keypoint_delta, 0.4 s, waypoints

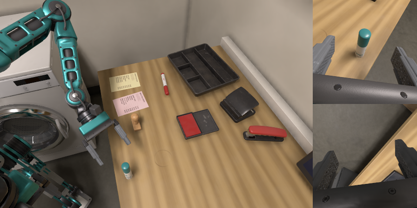R -263 475 82, 0 100 0, 48 0 88, 94. L -152 615 288, 57 50 -65, -75 0 -66, 94. Camera 731, -2 79 61, 100 3 0

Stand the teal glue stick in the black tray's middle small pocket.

R500500500 L521519478525500522477500480
